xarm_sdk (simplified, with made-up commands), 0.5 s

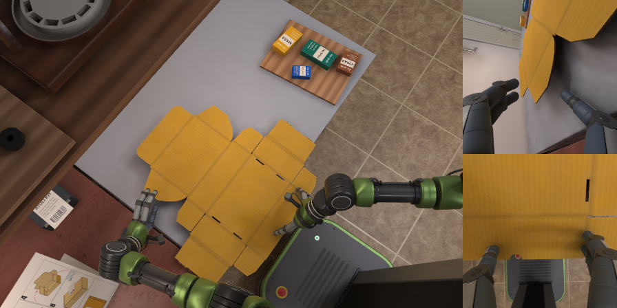R 311 -45 755, 34 -1 -94, 6 -100 3, 126, tips 0 -75 146, 12 74 147, -12 74 147. L 661 182 803, 32 -89 -33, -22 27 -94, 66, tips 0 42 146, 12 -41 147, -12 -41 147. Base. Camera 330 244 1994, 18 -26 -95, -81 -59 0
right.set_servo_cartesian([311.1, -44.7, 754.6, 178.3, -19.7, 4.1])
right.set_gripper_position(850)
right.move_thumb(0.0, -75.2, 145.5)
right.move_index(11.5, 73.7, 146.7)
right.move_middle(-11.5, 73.9, 146.6)
left.set_servo_cartesian([661.2, 182.0, 802.7, -109.5, -5.9, -157.8])
left.set_gripper_position(444)
left.move_thumb(0.0, 42.0, 145.7)
left.move_index(11.5, -40.9, 146.7)
left.move_middle(-11.5, -40.9, 146.7)
base.move(0.0, 0.0, 0.0)

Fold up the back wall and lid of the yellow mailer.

right.set_servo_cartesian([311.0, -44.8, 753.9, 178.1, -19.7, 4.2])
right.move_thumb(0.0, -74.3, 146.4)
right.move_index(11.5, 73.6, 146.8)
right.move_middle(-11.5, 73.6, 146.8)
left.set_servo_cartesian([670.8, 140.5, 801.5, -109.6, -5.8, -157.9])
left.set_gripper_position(446)
left.move_thumb(0.0, 41.7, 145.8)
left.move_index(11.5, -40.6, 146.4)
left.move_middle(-11.5, -40.6, 146.4)
base.move(-0.1, 0.1, 0.0)
